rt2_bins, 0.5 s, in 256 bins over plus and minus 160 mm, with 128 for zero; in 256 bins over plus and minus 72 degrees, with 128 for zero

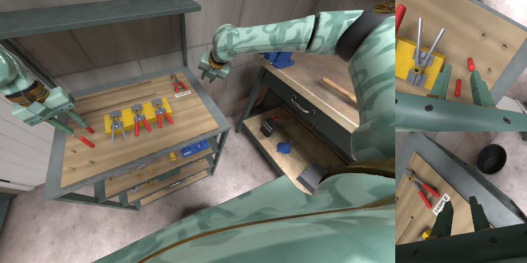R 630 -254 125, 50 3 -87, -52 -79 -33, 29. L 535 255 131, -5 -7 -100, -26 96 -6, 34. Base. Camera 156 -26 483, 52 -20 -83, -36 -93 0

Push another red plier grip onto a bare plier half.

0 128 128 128 128 128 128 188 137 151 115 126 153 133 177 128 128 128
